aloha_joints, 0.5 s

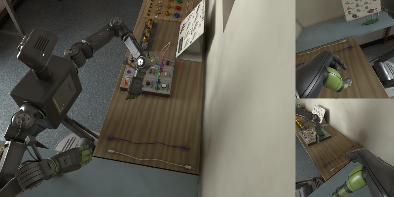R joints 71 74 -24 106 -52 97 -163, 323 -279 378, -31 38 -87, 77 64 0, 96, tips 15 -12 123, 21 106 124, 4 106 125, -13 107 122, -28 104 102. L joints 103 70 -111 112 132 -64 -40, 335 215 133, -38 -9 -92, -26 97 1, 14, tips 15 -26 125, 16 -67 125, 6 -43 74, -10 -40 66, -22 -39 60. Torso joints 397. Base. Camera 698 -531 1247, -18 56 -81, 94 33 2
[1.806, 1.228, -1.943, 1.956, 2.306, -1.117, -0.697, 0.14, 0.015, -0.026, 0.125, 0.016, -0.067, 0.125, 0.006, -0.043, 0.074, -0.010, -0.040, 0.066, -0.022, -0.039, 0.060, 1.245, 1.292, -0.420, 1.851, -0.912, 1.699, -2.837, 1.00, 0.015, -0.012, 0.123, 0.021, 0.106, 0.124, 0.004, 0.106, 0.125, -0.013, 0.107, 0.122, -0.028, 0.104, 0.102, 0.397, 0.000, 0.000, 0.000]

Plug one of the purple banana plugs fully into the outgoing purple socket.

[1.631, 0.853, -1.965, 1.831, 2.438, -0.917, -0.627, 0.14, 0.015, -0.026, 0.124, 0.015, -0.068, 0.125, 0.006, -0.043, 0.074, -0.010, -0.040, 0.066, -0.021, -0.039, 0.060, 1.245, 1.293, -0.419, 1.852, -0.911, 1.699, -2.837, 1.00, 0.015, -0.012, 0.123, 0.021, 0.106, 0.124, 0.004, 0.106, 0.125, -0.013, 0.107, 0.122, -0.028, 0.104, 0.102, 0.397, 0.000, 0.000, 0.000]
